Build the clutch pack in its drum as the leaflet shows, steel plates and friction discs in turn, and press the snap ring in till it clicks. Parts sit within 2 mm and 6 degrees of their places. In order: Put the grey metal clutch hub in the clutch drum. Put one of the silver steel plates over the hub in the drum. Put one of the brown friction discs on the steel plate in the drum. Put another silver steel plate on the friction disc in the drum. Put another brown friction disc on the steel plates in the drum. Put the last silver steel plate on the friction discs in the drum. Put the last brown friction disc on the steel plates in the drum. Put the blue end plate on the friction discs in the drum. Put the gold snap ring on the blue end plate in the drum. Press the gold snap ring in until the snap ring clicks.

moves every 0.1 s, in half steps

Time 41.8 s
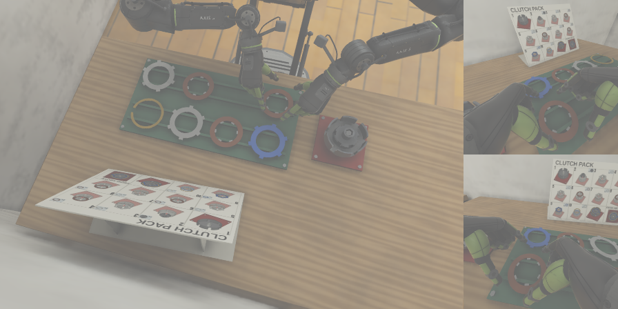C572 R524713363548585478459499409067t515489624i515599626m506544574r490540566l479539560e436670406 L540713355452585522542501591069t515510623i515396624m506456574r490460566l478461560e647667392

R489520511 L487518511
hold
L499498503
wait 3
R498498501 L498498501
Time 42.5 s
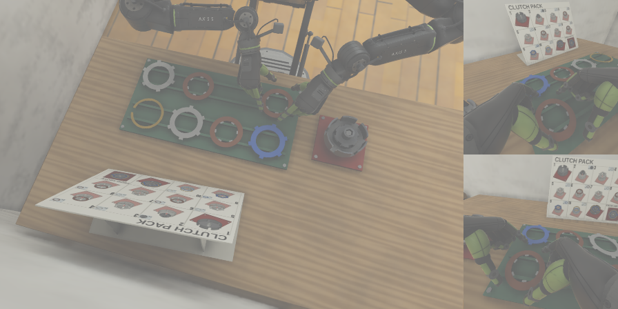C572 R523714364548585478459499409067t515489624i515599626m506544574r490540566l479539560e434671407 L539714356452585521542501591069t515510623i515396624m506456574r490460566l478461560e646669391

L500500500
hold
hold
hold
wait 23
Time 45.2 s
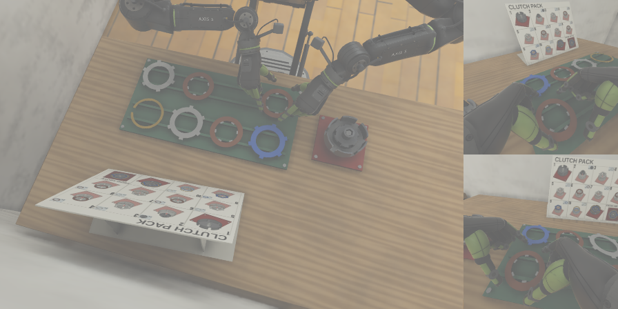C572 R523714364548585478459499409067t515489624i515599626m506544574r490540566l479539560e434671407 L540714356452585521542501591069t515510623i515396624m506456574r490460566l478461560e646669391

R500516500498502501500 L504516505
R501530497 L507532508
R505528496497500499500 L503532507501500502500
R507518497t500506501i500498500 L494520507t500491501i500508501
